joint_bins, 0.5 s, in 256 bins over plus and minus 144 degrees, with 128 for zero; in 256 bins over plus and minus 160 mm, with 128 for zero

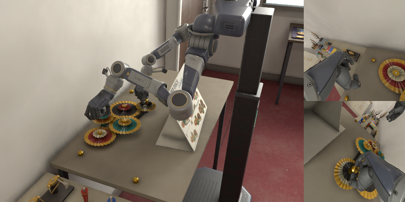R joints 19 62 -104 73 95 -42 -52, 419 55 863, 0 0 -100, -10 99 0, 11, tips 17 29 106, 18 65 107, 7 44 65, -10 40 58, -21 40 52. L joints 85 59 -84 100 26 -86 67, 443 480 1004, -1 0 -100, -54 -84 0, 19, tips 16 -23 107, 17 -71 108, 6 -43 74, -10 -40 66, -21 -39 59. Torso joints 685. Base. Camera -201 1402 1735, 34 -79 -50, -92 -40 0

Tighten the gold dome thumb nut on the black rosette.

133 123 126 139 85 130 185 0 128 128 128 128 128 128 128 129 127 127 129 127 128 129 126 128 128 128 128 128 128 128 51 128 128 128 128 128 128 128 128 128 128 128 128 128 128 128 128 128 128 128
